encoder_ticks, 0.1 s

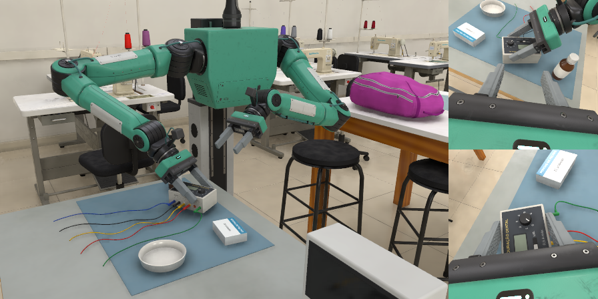R joints 58 84 -80 107 -90 21 -12, 593 -439 47, 67 38 -64, 49 -87 0, 70. L joints 59 -2 -71 92 -134 49 13, 525 -310 135, 25 -83 -50, -96 -29 1, 60. Torso joints 631. Camera 1469 -893 499, -81 49 -32, 52 86 0
2713,2999,1139,3268,1024,2284,1908,70,2716,2025,1235,3097,519,2604,2201,60,631

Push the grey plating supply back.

2714,3021,1147,3266,1036,2287,1914,60,2716,2024,1235,3097,518,2604,2202,60,631
